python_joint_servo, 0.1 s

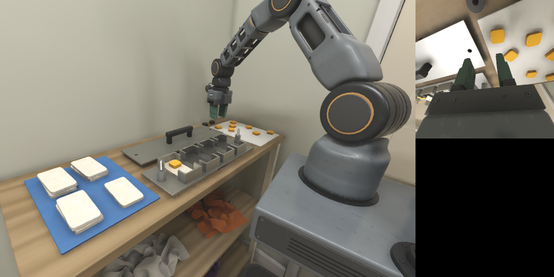R joints 26 38 90 1 51 -11, 515 -225 941, 0 1 -100, -28 -96 -1, 41. Torso joints 523. Base. Camera 110 482 1164, 49 -78 -38, -83 -56 7
arm.servo_j([0.461, 0.667, 1.579, 0.009, 0.897, -0.186])
arm.gripper.move(0.041)
torso.move(0.523)
base.move(0.000, 0.000, 0.000)

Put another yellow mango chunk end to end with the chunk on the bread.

arm.servo_j([0.496, 0.743, 1.489, -0.001, 0.908, -0.199])
